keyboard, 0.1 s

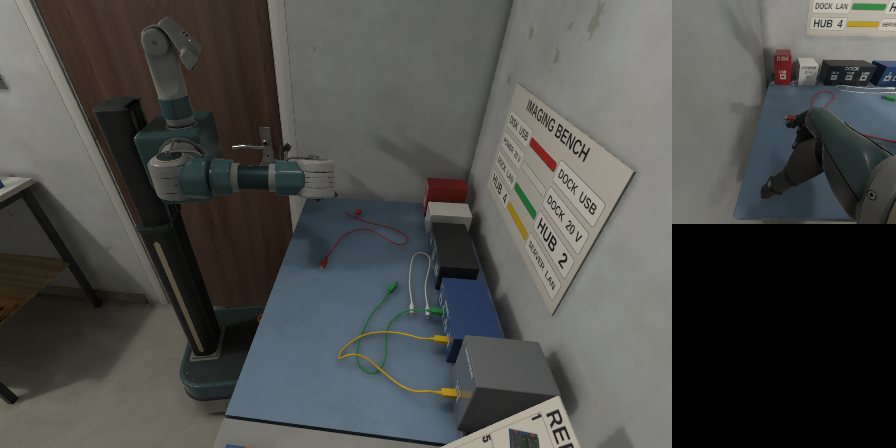R -60 626 1063, 34 79 51, 91 -14 -40, 70, tips 15 -12 123, 15 103 125, 7 43 74, -10 40 67, -21 39 59. Base. Camera 1509, -1 59 81, 100 1 0

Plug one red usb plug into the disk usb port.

> d2 r2 i2 e1 j1 x9 thumb 0 6 1 index 0 -7 1
